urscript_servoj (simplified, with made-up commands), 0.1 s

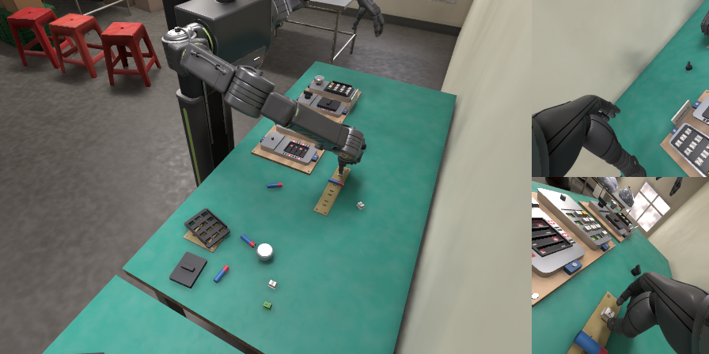R joints 95 16 -129 68 -23 45 94, 544 -25 38, 0 0 -100, -19 98 0, 13, tips 12 21 104, 12 57 105, 5 37 62, -8 34 55, -18 33 50. L joints -62 64 91 126 89 -82 10, 328 465 264, 0 0 -100, -100 0 0, 81, tips 13 10 103, 18 -89 104, 3 -90 105, -11 -90 102, -24 -88 86. Torso joints 694. Base. Camera 811 -768 763, -43 55 -72, 79 62 0
right: servoj([1.6601, 0.2789, -2.2575, 1.1820, -0.4039, 0.7924, 1.6355])
right: rq_move(214)
right: set_thumb([0.012, 0.021, 0.104])
right: set_index([0.012, 0.057, 0.105])
right: set_middle([0.005, 0.037, 0.062])
right: set_ring([-0.008, 0.034, 0.055])
right: set_little([-0.018, 0.033, 0.050])
left: servoj([-1.0862, 1.1098, 1.5855, 2.2056, 1.5518, -1.4240, 0.1759])
left: rq_move(0)
left: set_thumb([0.013, 0.010, 0.103])
left: set_index([0.018, -0.089, 0.104])
left: set_middle([0.003, -0.090, 0.105])
left: set_ring([-0.011, -0.090, 0.102])
left: set_little([-0.024, -0.088, 0.086])
set_torso([0.694])
set_base([0.000, 0.000, 0.0000])

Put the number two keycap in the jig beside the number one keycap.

right: servoj([1.6380, 0.2777, -2.2565, 1.1735, -0.4052, 0.7723, 1.6254])
right: rq_move(240)
right: set_thumb([0.013, 0.028, 0.103])
right: set_index([0.013, 0.050, 0.104])
right: set_ring([-0.008, 0.034, 0.054])
right: set_little([-0.017, 0.033, 0.049])
set_base([0.000, 0.000, 0.0001])
